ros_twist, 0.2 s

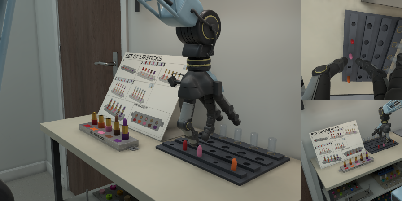R 598 -66 75, 8 0 -100, 100 -4 8, 21, tips 0 -23 176, 30 125 157, 0 21 179, -30 125 157. Camera -8 -517 327, 67 71 -21, 73 -69 0

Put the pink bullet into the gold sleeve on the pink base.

twist: {linear: {x: -0.002, y: -0.004, z: -0.072}, angular: {x: 0.00, y: 0.00, z: 0.00}}
gripper: {position: 0.021}
thumb: {thumb_x: 0.000, thumb_y: 0.000, thumb_z: 0.000}
index: {index_x: 0.000, index_y: 0.000, index_z: 0.000}
middle: {middle_x: 0.000, middle_y: 0.000, middle_z: 0.000}
ring: {ring_x: 0.000, ring_y: 0.000, ring_z: 0.000}
